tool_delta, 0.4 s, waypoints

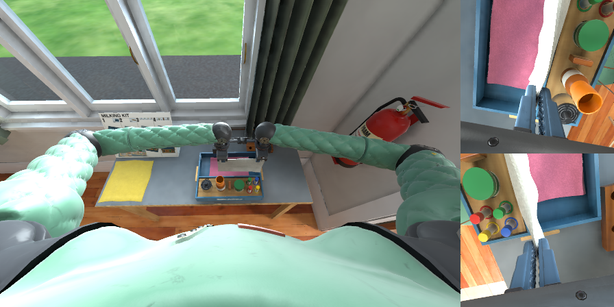R 143 690 402, -1 100 0, -1 0 100, 6. L -37 689 400, 0 100 0, 1 0 -100, 6. Base. Head 0 57. Camera 901, 0 85 53, 100 0 0

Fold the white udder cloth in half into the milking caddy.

R554503501500500500501 L445497500500500500501 E500500
